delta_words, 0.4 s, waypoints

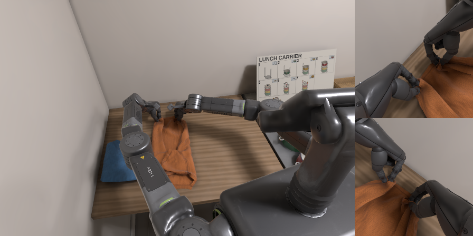R -25 747 772, -17 98 2, -27 -7 96, 0, tips 16 43 122, 23 57 125, 6 53 124, -10 43 56, -22 42 51. L -134 745 778, 17 99 1, -34 7 -94, 0, tips 15 -34 125, 23 -49 125, 9 -50 126, -10 -41 59, -22 -41 53. Base. Camera 764, -3 69 72, 100 4 0

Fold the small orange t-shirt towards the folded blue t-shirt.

R up 6 away 6 ccw 2 open 1t501512495i498491497m499494497r500500500l501499501 L left 2 up 6 away 2 ccw 1 close 1t502475491i497511496m497510494r500499498l500499498 B500500500
